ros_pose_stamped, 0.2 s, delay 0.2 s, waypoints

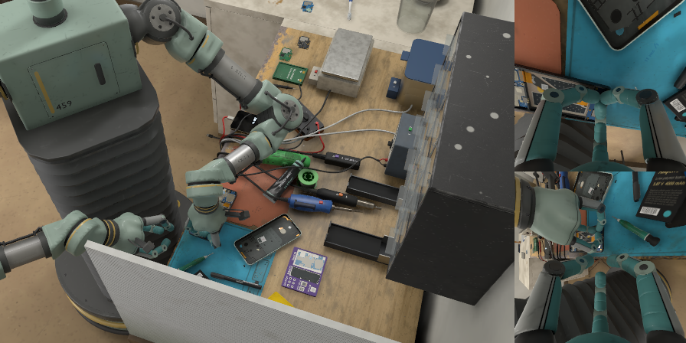R 351 51 87, -1 74 -67, 1 -67 -74, 23, tips 0 -20 147, 17 10 146, -17 10 147. L 367 161 7, 0 0 -100, 100 -7 0, 3, tips 0 9 132, 9 -4 132, -9 -5 132. Base. Camera 1015 -79 1259, -50 29 -82, 48 87 1
right_pose: {position: {x: 0.3510, y: 0.0508, z: 0.0868}, orientation: {x: -0.913, y: -0.007, z: 0.003, w: 0.407}}
right_gripper: {position: 0.0235}
right_thumb: {thumb_x: 0.0000, thumb_y: -0.0197, thumb_z: 0.1467}
right_index: {index_x: 0.0170, index_y: 0.0100, index_z: 0.1463}
right_middle: {middle_x: -0.0169, middle_y: 0.0102, middle_z: 0.1466}
left_pose: {position: {x: 0.3672, y: 0.1606, z: 0.0068}, orientation: {x: 0.733, y: 0.681, z: -0.002, w: 0.001}}
left_gripper: {position: 0.0032}
left_thumb: {thumb_x: 0.0000, thumb_y: 0.0088, thumb_z: 0.1322}
left_index: {index_x: 0.0091, index_y: -0.0042, index_z: 0.1324}
left_middle: {middle_x: -0.0089, middle_y: -0.0047, middle_z: 0.1325}
base: {forward: 0.0000, left: 0.0000, turn_left: 0.000}

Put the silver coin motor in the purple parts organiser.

right_pose: {position: {x: 0.3519, y: 0.0513, z: 0.0867}, orientation: {x: -0.913, y: -0.003, z: 0.006, w: 0.408}}
right_gripper: {position: 0.0225}
right_thumb: {thumb_x: 0.0000, thumb_y: -0.0190, thumb_z: 0.1461}
right_index: {index_x: 0.0166, index_y: 0.0100, index_z: 0.1468}
right_middle: {middle_x: -0.0163, middle_y: 0.0098, middle_z: 0.1471}
left_pose: {position: {x: 0.3671, y: 0.1609, z: 0.0194}, orientation: {x: 0.729, y: 0.684, z: 0.000, w: 0.002}}
left_gripper: {position: 0.0000}
left_thumb: {thumb_x: 0.0000, thumb_y: 0.0009, thumb_z: 0.1266}
left_index: {index_x: -0.0035, index_y: 0.0023, index_z: 0.1226}
left_middle: {middle_x: 0.0040, middle_y: 0.0020, middle_z: 0.1227}
base: {forward: -0.0005, left: 0.0003, turn_left: 0.000}
